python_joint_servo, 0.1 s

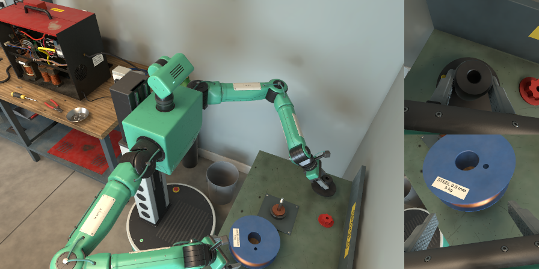R joints 34 86 -42 124 -75 46 -33, 492 -318 119, 36 60 -71, 86 -50 0, 110. L joints 87 37 -100 94 -140 66 83, 762 206 85, 71 13 -70, 18 -98 0, 50. Torso joints 567. Base. Camera 623 -787 1204, -32 64 -70, 89 45 0
right.servo_j([0.594, 1.496, -0.726, 2.162, -1.310, 0.796, -0.574])
right.gripper.move(0.110)
left.servo_j([1.521, 0.648, -1.746, 1.645, -2.444, 1.153, 1.447])
left.gripper.move(0.050)
torso.move(0.567)
base.move(0.000, 0.000, 0.000)

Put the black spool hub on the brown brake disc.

right.servo_j([0.645, 1.500, -0.779, 2.165, -1.311, 0.792, -0.568])
left.servo_j([1.569, 0.690, -1.783, 1.691, -2.393, 1.028, 1.324])
left.gripper.move(0.040)
